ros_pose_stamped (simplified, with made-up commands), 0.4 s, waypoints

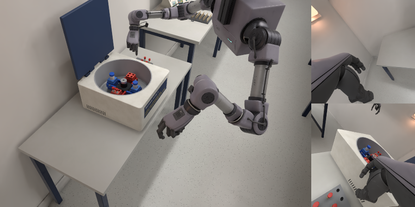R 421 -446 211, -1 0 -100, 37 93 0, 18, tips 15 23 124, 22 70 126, 5 43 74, -11 40 66, -27 38 60. L 504 400 401, 0 1 -100, -100 0 0, 62, tips 15 -8 125, 24 -85 125, 5 -85 126, -11 -40 66, -27 -38 59. Base. Camera 785 957 1183, -25 -66 -71, -95 31 4
right_pose: {position: {x: 0.4212, y: -0.4458, z: 0.2111}, orientation: {x: -0.189, y: -0.982, z: 0.000, w: 0.003}}
right_gripper: {position: 0.0182}
right_thumb: {thumb_x: 0.0149, thumb_y: 0.0232, thumb_z: 0.1243}
right_index: {index_x: 0.0225, index_y: 0.0696, index_z: 0.1260}
right_middle: {middle_x: 0.0050, middle_y: 0.0432, middle_z: 0.0740}
right_ring: {ring_x: -0.0113, ring_y: 0.0404, ring_z: 0.0663}
right_little: {little_x: -0.0270, little_y: 0.0376, little_z: 0.0596}
left_pose: {position: {x: 0.5041, y: 0.3998, z: 0.4005}, orientation: {x: -0.707, y: 0.707, z: 0.002, w: 0.002}}
left_gripper: {position: 0.0615}
left_thumb: {thumb_x: 0.0153, thumb_y: -0.0084, thumb_z: 0.1247}
left_index: {index_x: 0.0239, index_y: -0.0849, index_z: 0.1255}
left_middle: {middle_x: 0.0050, middle_y: -0.0850, middle_z: 0.1256}
left_ring: {ring_x: -0.0113, ring_y: -0.0398, ring_z: 0.0662}
left_little: {little_x: -0.0270, little_y: -0.0376, little_z: 0.0593}
base: {forward: 0.0000, left: 0.0000, turn_left: 0.000}

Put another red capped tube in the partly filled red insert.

right_pose: {position: {x: 0.3912, y: -0.4892, z: 0.1304}, orientation: {x: -0.138, y: -0.990, z: -0.002, w: 0.003}}
right_gripper: {position: 0.0183}
right_thumb: {thumb_x: 0.0150, thumb_y: 0.0229, thumb_z: 0.1243}
right_index: {index_x: 0.0227, index_y: 0.0697, index_z: 0.1260}
right_middle: {middle_x: 0.0050, middle_y: 0.0434, middle_z: 0.0736}
right_ring: {ring_x: -0.0115, ring_y: 0.0404, ring_z: 0.0655}
right_little: {little_x: -0.0272, little_y: 0.0379, little_z: 0.0597}
left_pose: {position: {x: 0.5044, y: 0.3999, z: 0.4007}, orientation: {x: -0.708, y: 0.707, z: 0.002, w: 0.003}}
left_thumb: {thumb_x: 0.0154, thumb_y: -0.0083, thumb_z: 0.1247}
left_index: {index_x: 0.0242, index_y: -0.0852, index_z: 0.1255}
left_middle: {middle_x: 0.0050, middle_y: -0.0851, middle_z: 0.1257}
left_ring: {ring_x: -0.0115, ring_y: -0.0398, ring_z: 0.0655}
left_little: {little_x: -0.0273, little_y: -0.0377, little_z: 0.0590}
